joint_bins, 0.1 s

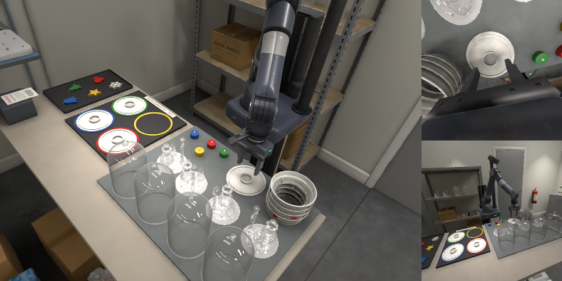R joints -33 35 94 -1 51 32, 419 228 80, 0 -1 -100, 1 -100 1, 60. Torso joints 518. Base. Camera 1030 570 763, -58 -49 -65, -69 72 8

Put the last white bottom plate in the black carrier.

128 133 129 128 122 128 139 128 128 128 128
